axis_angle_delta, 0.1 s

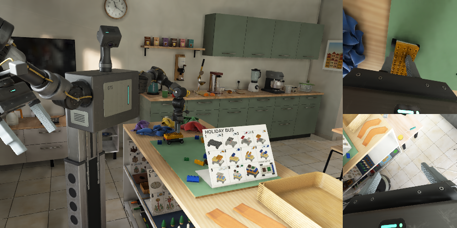R 457 -671 490, 49 27 -83, 40 -91 -6, 110. L 170 617 94, 0 0 -100, 76 -65 0, 33. Base. Camera 975 -1012 702, -45 85 -26, 88 48 5

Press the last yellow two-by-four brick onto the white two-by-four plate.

right position: -0.1 -0.1 0.0
left position: -0.1 0.0 0.1
base: 0.0 0.0 0.0
